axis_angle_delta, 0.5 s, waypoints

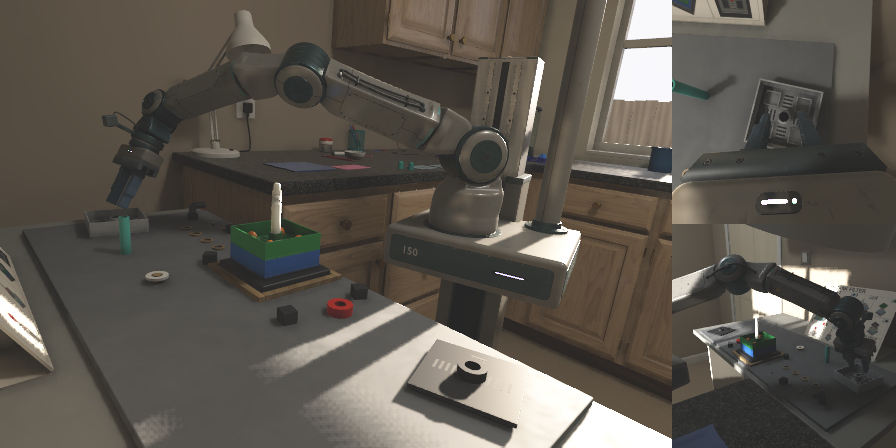R 479 -619 76, 49 -4 -87, -8 -100 0, 39. Camera 965 258 295, -81 -53 -26, -56 83 7

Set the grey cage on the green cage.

position: 0.2 0.0 -3.5; rotation: -0.96 -0.28 0.03 0.1
